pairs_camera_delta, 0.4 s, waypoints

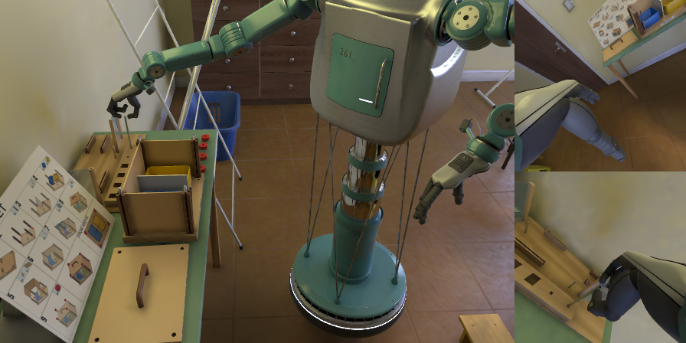R -456 -181 1499, -9 82 56, -99 -5 -9, 8, tips 18 30 106, 18 63 108, 6 43 74. L 402 80 960, 1 82 57, 89 -26 37, 96, tips 15 12 123, 21 -106 124, 4 -106 125. Base. Camera 1597, -1 -82 -57

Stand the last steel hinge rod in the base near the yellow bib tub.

R: position x=-1 y=+4 z=+4 rotation rx=+0.1 ry=+0.0 rz=+0.0 grip=-2 thumb thumb_x=+0 thumb_y=+2 thumb_z=+0 index index_x=+0 index_y=-3 index_z=+0 middle middle_x=+0 middle_y=+0 middle_z=+0 | L: position x=+0 y=+0 z=+0 | base forward=+0 left=+0 turn_left=+0.0
